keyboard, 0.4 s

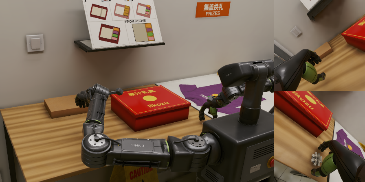R 380 704 1383, 1 100 0, -48 1 88, 73, tips 15 4 125, 24 92 126, 6 91 125, -10 40 66, -21 39 59. L -194 615 1290, -17 93 33, 44 37 -82, 40, tips 15 -20 124, 21 -74 125, 4 -75 125, -12 -75 121, -28 -77 109. Base. Camera 731, 1 37 93, 100 -4 0

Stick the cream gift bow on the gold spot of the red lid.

R> f6 x9 thumb 0 4 0 index 0 -1 0 middle 0 -2 0 ring 0 0 -1
